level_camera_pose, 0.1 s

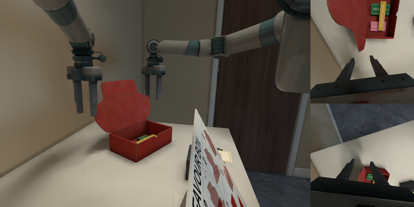R -10 208 1047, 0 100 0, 79 0 -62, 61. L -253 202 707, 0 100 0, 88 0 -47, 60. Base. Camera 393, 0 23 97, 100 -2 0
R498552512500600500579500438061 L437551427500600500588500453060 B500500500

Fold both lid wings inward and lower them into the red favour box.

R492552505 L439552435500600500581500442060
